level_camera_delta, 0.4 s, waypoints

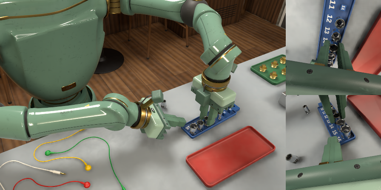R 104 551 526, 85 46 27, 31 0 -95, 0. L 180 543 533, 0 100 -1, 55 -1 -83, 18. Camera 575, 0 65 76, 100 0 0

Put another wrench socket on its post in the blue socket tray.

R500504500500500501500 L500504500500501500513
